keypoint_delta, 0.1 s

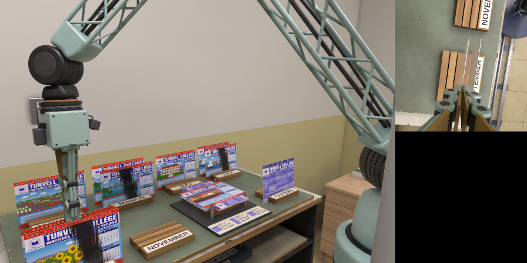R -292 327 628, 6 100 -8, 63 -10 -77, 0. Camera 498, 0 20 98, 100 -2 0

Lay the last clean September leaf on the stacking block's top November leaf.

R499492501500501500500501500
